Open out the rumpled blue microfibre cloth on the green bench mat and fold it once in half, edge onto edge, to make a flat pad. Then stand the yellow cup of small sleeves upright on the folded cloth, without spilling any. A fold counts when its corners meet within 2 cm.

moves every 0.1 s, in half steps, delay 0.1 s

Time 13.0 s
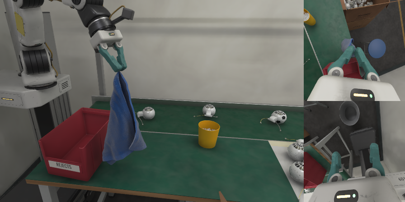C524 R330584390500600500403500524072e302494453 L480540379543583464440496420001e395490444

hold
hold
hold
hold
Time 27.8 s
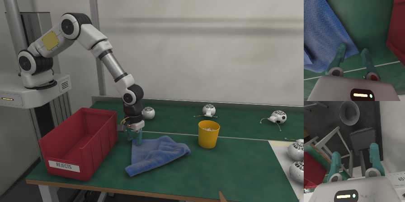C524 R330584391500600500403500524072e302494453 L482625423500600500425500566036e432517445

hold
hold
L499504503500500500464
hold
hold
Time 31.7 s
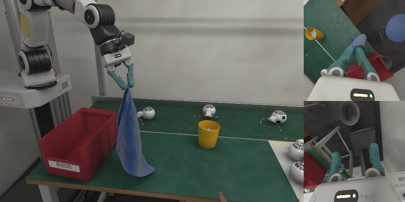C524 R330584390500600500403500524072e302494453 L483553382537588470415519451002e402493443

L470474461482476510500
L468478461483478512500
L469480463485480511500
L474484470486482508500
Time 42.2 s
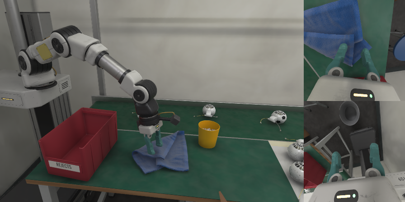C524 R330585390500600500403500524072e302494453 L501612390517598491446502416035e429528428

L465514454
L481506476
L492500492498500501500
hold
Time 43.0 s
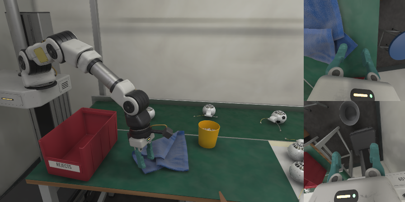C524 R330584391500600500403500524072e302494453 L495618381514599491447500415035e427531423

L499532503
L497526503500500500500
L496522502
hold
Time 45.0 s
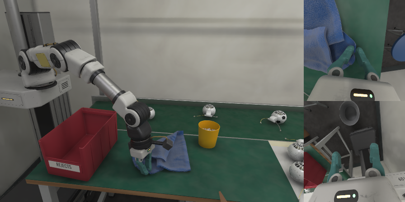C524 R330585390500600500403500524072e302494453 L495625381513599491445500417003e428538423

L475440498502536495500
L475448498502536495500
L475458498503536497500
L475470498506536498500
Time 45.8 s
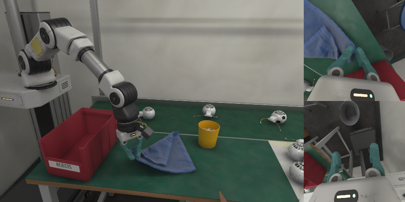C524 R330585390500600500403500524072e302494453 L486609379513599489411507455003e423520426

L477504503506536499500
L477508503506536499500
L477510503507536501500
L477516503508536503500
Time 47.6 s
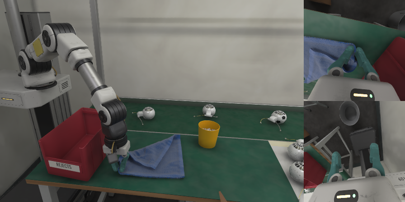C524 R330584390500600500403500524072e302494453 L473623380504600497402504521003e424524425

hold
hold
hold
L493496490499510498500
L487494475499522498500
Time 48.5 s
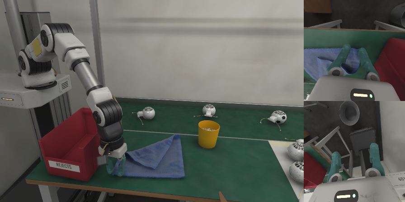C524 R330585390500600500403500524072e302494453 L472620374505600495408507540020e423524424

L523454503499536492500
L527470506503536492500
L528486510508536492500
L528494514510536493500
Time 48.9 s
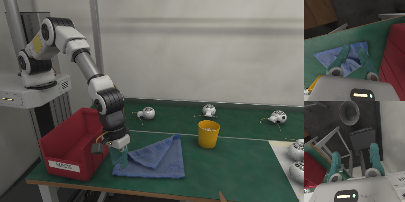C524 R330584391500600500403500524072e302494453 L476612374509599493423512562020e424520427

L530498515510536493500
L533500516509536492500
L531502517509534492500
L533500516509536492500
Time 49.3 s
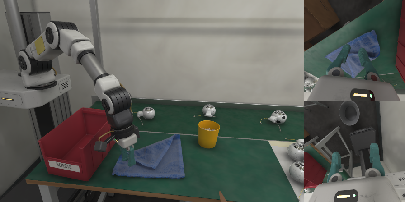C524 R330584390500600500403500524072e302494453 L483612377513599497442510581020e426523427

L533500516509536492500
L533500516509534492500
L533500516509536492500
L533500516510536493500
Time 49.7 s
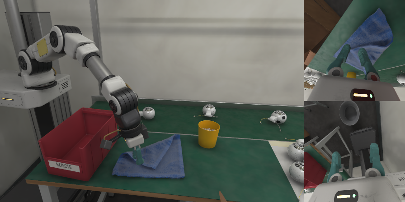C524 R330584390500600500403500524072e302494453 L490612380518598500465506594020e428527428

L533500516510536493500
L533502516509536492500
L530500515508534492500
L528500514508532492500
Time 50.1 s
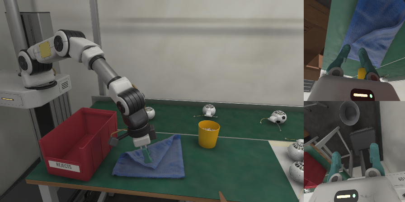C524 R330584390500600500403500524072e302494453 L497613383523597502491500600020e431530429

L520498511507520495500
L507498506503508497500
hold
hold
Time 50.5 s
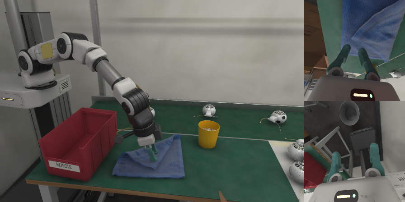C524 R330584390500600500403500524072e302494453 L502614385527596503507495600020e432532430

L497516503498500501513
L498534505499500503500
L498538505
L498528505501500502500
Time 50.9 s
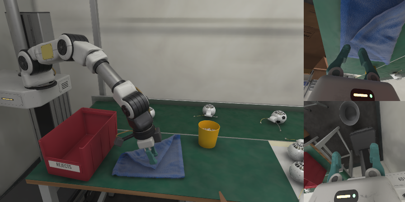C524 R330584391500600500403500524072e302494453 L501617385526596502507496600020e433534430

L497522503501500502500
L499520503501500502500
L499514503
hold
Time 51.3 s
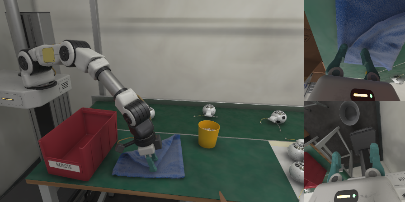C524 R330584390500600500403500524072e302494453 L501623385525597503507495600033e434539429

L498498501500500500500
L496496502
L498496505500500500490
L500496515500500500490
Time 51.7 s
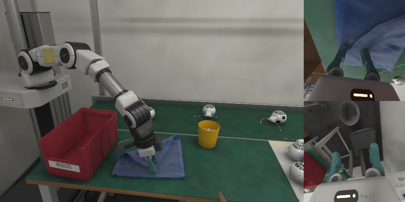C524 R330584390500600500403500524072e302494453 L501624385524597503507495600033e434540429

L500498526500500500490
L501498522
L500496511500500500490
L497496503500500500490
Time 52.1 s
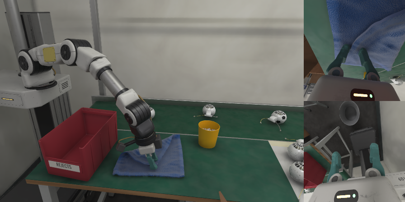C524 R330584391500600500403500524072e302494453 L502624389525597503507495600023e434537431

L498498501500500500491
L499498503500500500494
hold
hold
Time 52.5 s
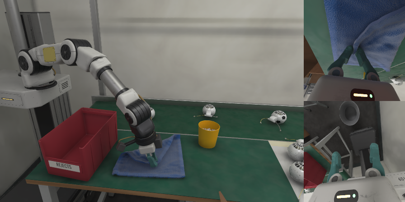C524 R330585390500600500403500524072e302494453 L502624389524597504507494600005e434537431

hold
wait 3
L491476510495494504500
L485454522491488508500
L480436530488486512500
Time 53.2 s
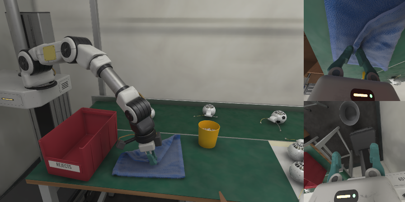C524 R330585390500600500403500524072e302494453 L501621390523597502504497600005e434535432

L478432535484484513500
L476436541483482516500
L473446549484480518500
L471460558483478520500
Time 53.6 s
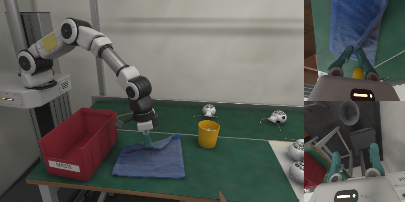C524 R330585391500600500403500524072e302494453 L496609397514599494492507599005e433522441

R499498503 L467476566479478522500
L466490573478476525500
L466500578480476524500
L466508573480478524500
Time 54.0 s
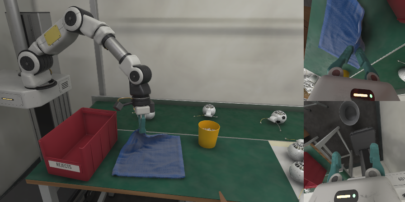C524 R330584391500600500403500524072e302494453 L490605411501598481474519595005e432513454

L466514567481478521500
L468520557484482520500
L472526547490488517500
L475532539494490516500
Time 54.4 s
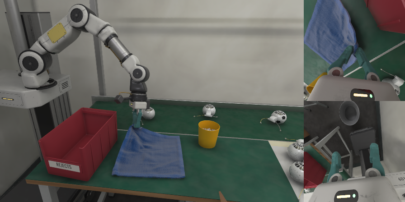C524 R330584391500600500403500524072e302494453 L484608423490594469458525587005e432511466

L475536533496492515500
L475538528495492513500
L477538527495492513500
L476536525497492512500
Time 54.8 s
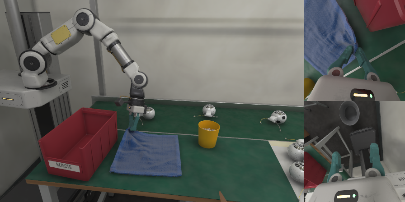C524 R330584391500600500403500524072e302494453 L479617430483592464451524584005e434515472

L479532522498494510500
L488518514498496505500
hold
hold
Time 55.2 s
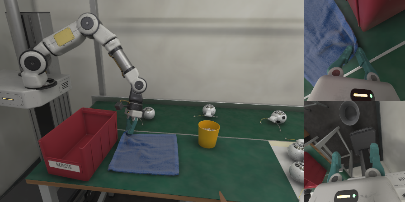C524 R330584391500600500403500524072e302494453 L476622434479590461446522581005e436519475

L498498501
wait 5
L509476501502490499500
L522452501505480496500
L533442501505476496500
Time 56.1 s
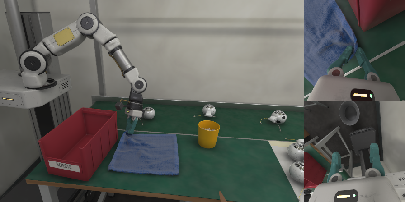C524 R330584391500600500403500524072e302494453 L477621434480590462444522580005e436518475

L538446501505476496500
L538458501507470497500
L538468501510466498500
L538474501510464498500
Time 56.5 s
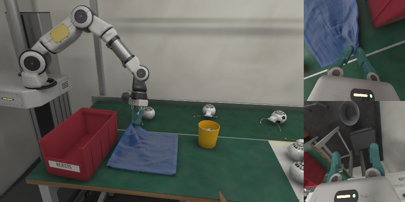C524 R330584391500600500403500524072e302494453 L484610434490592463430520569005e432512473

L540478502510462498500
L542480502510462498500
L544484501512462497500
L542488502512464497500
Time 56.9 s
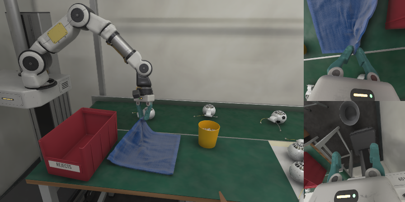C524 R330584391500600500403500524072e302494453 L493606434500595469415517549005e431510468

L543494503510464498500
L547502504510462498500
L549510503512462497500
L548516501511462495500
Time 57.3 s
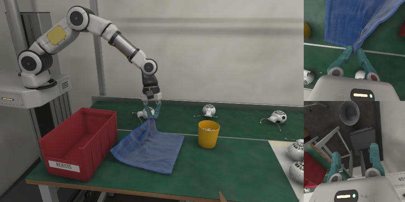C524 R330584391500600500403500524072e302494453 L502605434508597477405514526005e433513462

L544522501511464495500
L540530502509468496500
L536534502509472496500
L531540502507476497500
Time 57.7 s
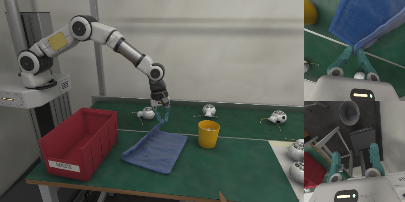C524 R330584391500600500403500524072e302494453 L512609434515598488401515502005e437520455

L527546502506482498500
L521546504504486498500
L516540502504490498500
L507524501501494497500
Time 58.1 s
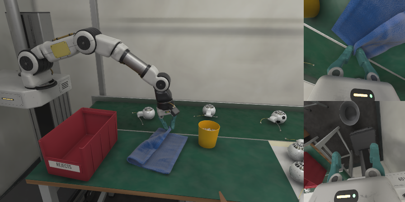C524 R330584391500600500403500524072e302494453 L519619435517598495402517488005e441531451

L501508502
hold
L499498503500500500500
hold
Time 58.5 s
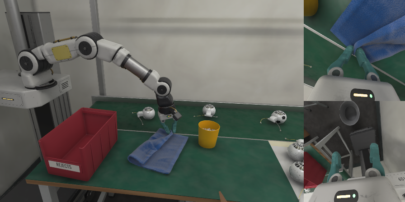C524 R330584391500600500403500524072e302494453 L520622435518598496403518486005e441534450

hold
hold
hold
L500476500500502496500
L504456498499502494500
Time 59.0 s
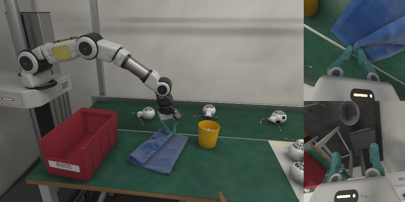C524 R330584391500600500403500524072e302494453 L520622435518598496403518486005e441535450

L508442499499504492500
L513446499501506491500
L526468495500508489500
L535494491500510489500
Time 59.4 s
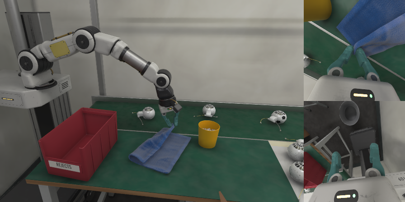C524 R330584391500600500403500524072e302494453 L522612434524597495403523489005e439528450

L537516491500510489500
L531526491501510491500
L522530495501506493500
L516530497501504493500
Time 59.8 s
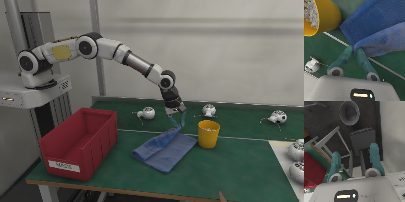C524 R330584391500600500403500524072e302494453 L529614432530595493404529496005e442536450

L514530496499504494500
L512526497500504496495
L506516499
hold
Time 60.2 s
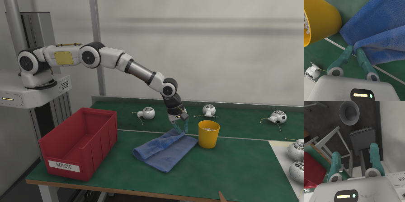C524 R330584391500600500403500524072e302494453 L533621431533594493406533499005e443544450

hold
L496498502
hold
hold
